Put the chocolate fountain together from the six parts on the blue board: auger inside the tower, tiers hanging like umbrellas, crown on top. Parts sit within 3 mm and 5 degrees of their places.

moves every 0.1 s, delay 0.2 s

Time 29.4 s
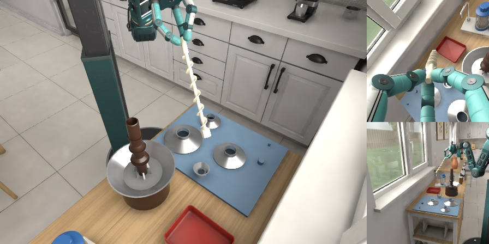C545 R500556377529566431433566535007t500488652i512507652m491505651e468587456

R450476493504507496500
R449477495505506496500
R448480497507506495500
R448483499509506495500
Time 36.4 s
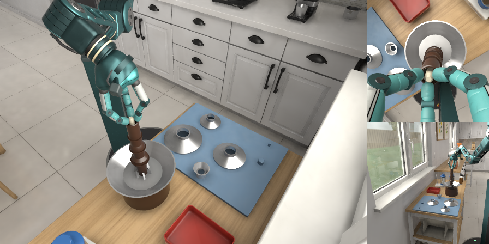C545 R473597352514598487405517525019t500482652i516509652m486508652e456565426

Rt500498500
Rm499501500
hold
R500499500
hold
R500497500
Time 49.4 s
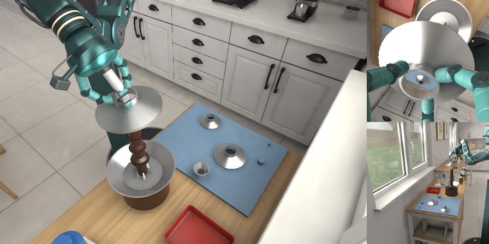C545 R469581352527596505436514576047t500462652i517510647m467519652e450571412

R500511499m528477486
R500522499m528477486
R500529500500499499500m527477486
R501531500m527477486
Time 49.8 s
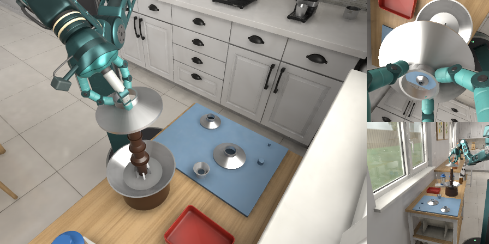C545 R469584351527596505436514576047t500462652i517510647m467519652e451573413

R500531500500500499500m527477486
R500530500m527477486
R499526500500500498500m527477486
R499523500500500497500m527477486
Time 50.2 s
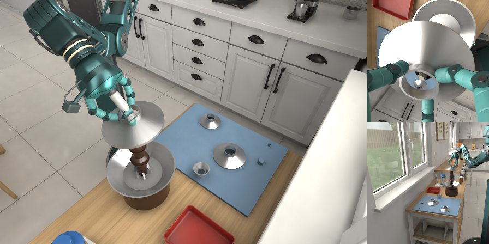C545 R469597351528596506436515575047t500462652i517510647m467519652e451581417

R498521500500500496500i492495496m527477486
R498520500501500496500m527477486
R499518500501500496500m527477486
R500516500501500496500m527477486
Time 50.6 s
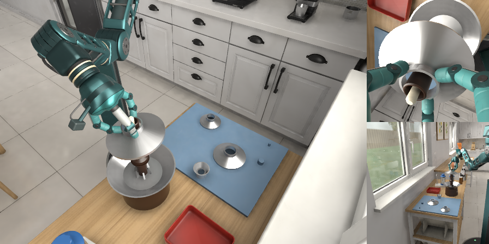C545 R469607351532594506436517575047t500462652i517510647m467519652e450585420

R500516500501500496500m527477486
R499515500501500496500m527477486
R498513500500500496500m527476486
R498512500500500496500m527476486
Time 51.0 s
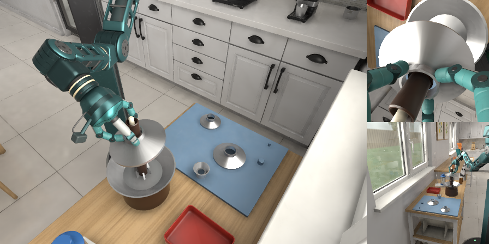C545 R469614351538592508437519575047t500462652i517510647m467519652e449586421

R498511500500500497500m527476486
R498511500501500497500m527476486
R499510500501500497500m527476486
R500508500500501497500m527476486
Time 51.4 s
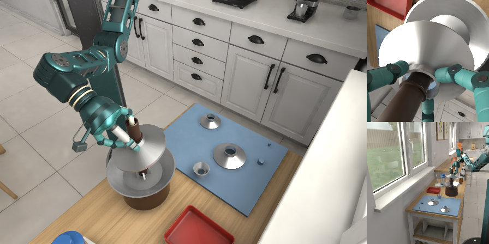C545 R468619351542590508438522576047t500462652i517510647m467519652e447587422

R501507501m527476486
R501508501500500499500m527476486
R502507501m527476486
R503507500m527476486
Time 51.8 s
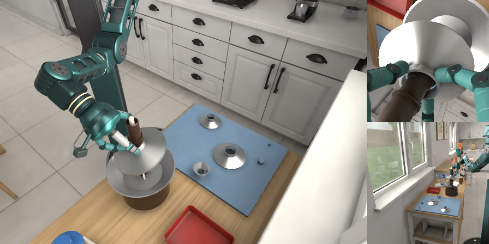C545 R468623351545589508440524576047t500462652i517510647m467519652e447588423

R503508500i493496496m527476486
R502508501m527476486
R501508501t499525491i493496497m527476486
R500508501t499525491m527476486
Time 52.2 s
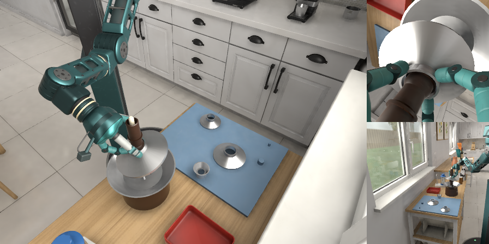C545 R470627351546589509439524576047t500462652i517510647m467519652e448589423

R499509500t499525491m527476486
R498509500m527476487
R497508500m526476487
R497508500t499525491m526476486
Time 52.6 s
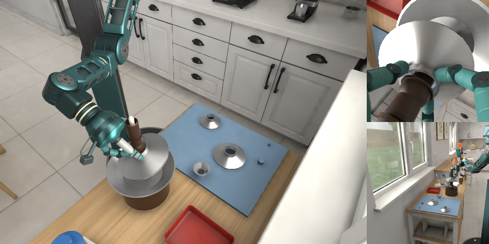C545 R470630351546589509439524576047t500462652i517510647m467519652e448590424

R498508500500500501500t499525491m526476486
R499508500500500502500t499525491m526476486
Rm526476487
Rt499525491m526475486
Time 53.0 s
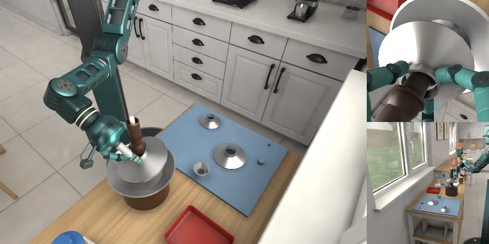C545 R469634351545589509439523576047t500462652i517510647m467519652e448590424

Rt499525491m526475486
Rt499525491m526475486
R499500500t499519494i495497498m521481491
Rt500507498i498499499m507493498
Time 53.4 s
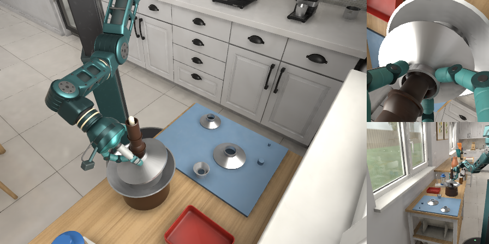C545 R469635351544589509439523576047t500462652i517510647m467519652e448590424

R500499500t500499500i501500500m499500500
Rt500499500i501501500
Rt500499500i502501500m499501500
Rt500499500i502501500m499501500
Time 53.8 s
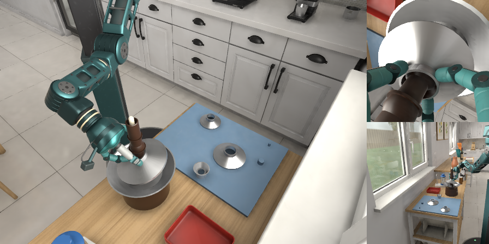C545 R468635351544589509439523576051t500460652i518510648m465520652e448590424

Rt500495500i507504502m496502500
Rt500492500i517510504m494504500
Rt500495500i518510504m496502500
Rt500499500i519511504
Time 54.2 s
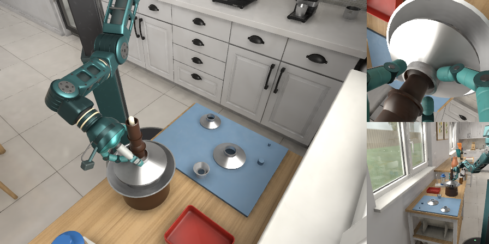C545 R468634351544589509439523576058t500457652i522513648m463521652e448590424

Ri516509502
Ri512507501
hold
Ri503502500
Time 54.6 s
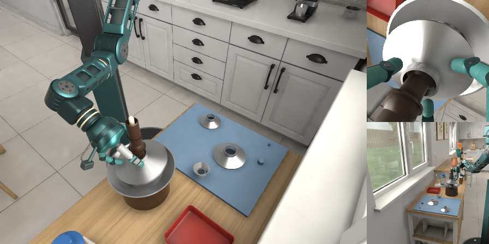C545 R468634351544589509439523576078t500454652i543525653m460523652e448590424

R500499500i500500501
R500497500i498499500
R500496500i496497500
R500494500i494497499
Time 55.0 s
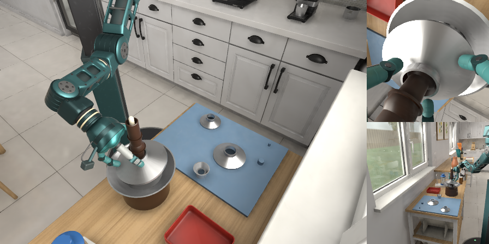C545 R468634351544589509439523576081t500454652i547527653m460523652e448590424

R500492500i494496499
R500490500i495497500
R500490500
R500493500i499500500
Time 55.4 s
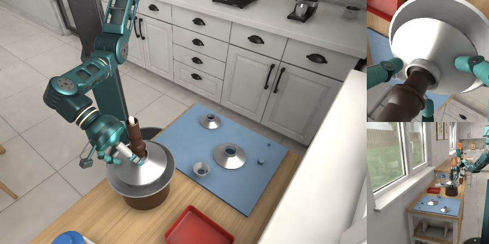C545 R468632351544589509439523576077t500454652i541524652m460523652e447589423

hold
hold
hold
R496486499
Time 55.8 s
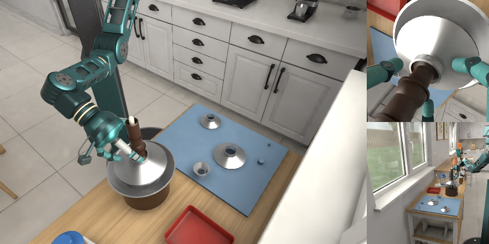C545 R468629351544589509439523576076t500454652i540523652m460523652e447589423

R491472499
R487461497
R486458498t500503500i498499500m502499500
R484455497497500500500t500505500i496498500m504498500
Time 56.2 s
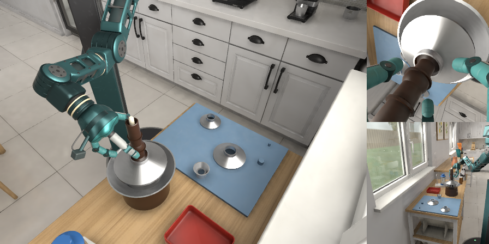C545 R465620350544589509439523576076t500454652i540523652m460523652e445586421

R484457498493501500500
R486462501488501501500t500505499i493496499m507496499
R489466506484501502500t500501500i499499500m502499500
R494473511481502503500t500504499i495497499m505497499
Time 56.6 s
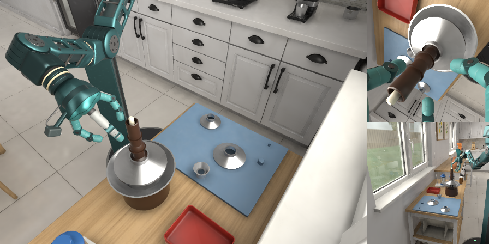C545 R459602349544590499440530574066t500459652i536521652m464521652e441582420

R501479515481502504500t500499501i501501501m499501501
R508485519481501505500
R515490522481501505500
R523497525482500506500m499501500
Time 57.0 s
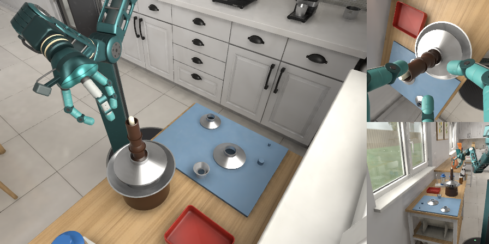C545 R458592354538589473439546565063t500460652i534520652m466520653e442593428

R530502528482500506500
R538507531482499507500
R543511532483498507500
R546515530484497506500
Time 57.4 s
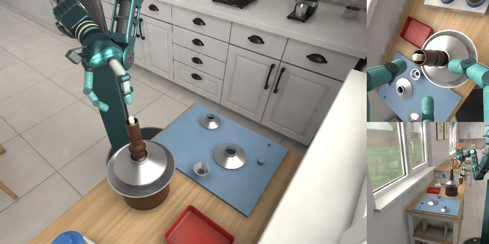C545 R470592365530581449435556551065t500459653i535520653m465520653e451608442

R547520526486496506500
R547524522489494506500
R547527519491493505500
R547529516494492504500
